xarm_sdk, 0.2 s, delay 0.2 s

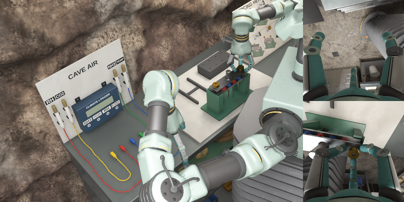R 329 -345 169, 0 0 -100, -65 -76 0, 39, tips 0 -27 146, 24 14 146, -24 14 147. L 324 300 346, 0 0 -100, 0 -100 0, 142, tips 0 82 147, 71 -41 147, -71 -41 147. Base. Camera -70 863 1159, 45 -59 -67, -86 -50 -14
right.set_servo_cartesian([329.0, -345.1, 168.8, 180.0, 0.0, -40.5])
right.set_gripper_position(233)
right.move_thumb(0.0, -27.2, 146.2)
right.move_index(23.5, 13.8, 146.2)
right.move_middle(-24.3, 13.8, 146.8)
left.set_servo_cartesian([323.7, 299.6, 346.1, -180.0, 0.1, 0.0])
left.set_gripper_position(850)
left.move_thumb(0.0, 82.0, 146.6)
left.move_index(71.1, -41.1, 146.5)
left.move_middle(-71.1, -41.0, 146.5)
base.move(0.0, 0.0, 0.0)

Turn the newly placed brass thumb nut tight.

right.set_servo_cartesian([327.3, -345.9, 167.6, 180.3, -0.3, -42.6])
right.set_gripper_position(155)
right.move_thumb(0.0, -16.2, 147.2)
right.move_index(13.5, 7.8, 147.2)
right.move_middle(-23.6, 13.8, 146.7)
left.set_servo_cartesian([323.9, 299.4, 346.2, -180.0, 0.1, 0.0])
base.move(0.0, 0.1, 0.0)
